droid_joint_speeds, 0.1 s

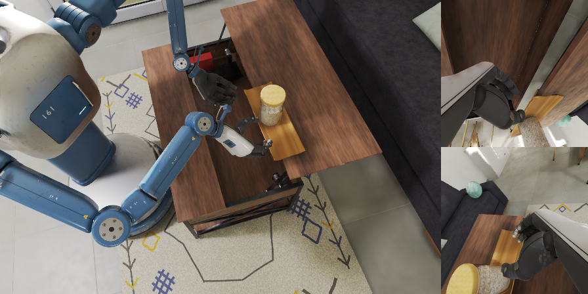R joints 57 0 -80 90 14 -70 152, 705 350 780, 26 83 -49, 77 -48 -41, 76, tips 22 18 177, 30 118 178, 5 112 178, -18 113 173, -39 121 156. L joints -11 93 -57 125 -44 -46 -50, 467 553 654, 100 7 0, 0 0 100, 42, tips 22 -35 176, 30 -98 178, 6 -98 178, -18 -99 172, -39 -102 155. Torso joints 236. Camera 916 -209 1830, -27 36 -89, 87 49 -7

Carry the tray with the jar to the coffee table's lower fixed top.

[0.03, 0.02, 0.21, -0.21, 0.70, -0.13, -0.12, 0.57, 0.000, 0.021, 0.001, 0.000, -0.035, 0.000, 0.000, -0.035, 0.000, 0.000, -0.037, 0.000, 0.001, -0.029, -0.008, 0.00, 0.02, 0.00, 0.02, 0.01, -0.01, 0.00, 0.69, 0.000, 0.000, 0.000, 0.000, 0.000, 0.000, 0.000, 0.000, 0.000, 0.000, 0.000, 0.000, 0.000, 0.000, 0.000, -0.007]
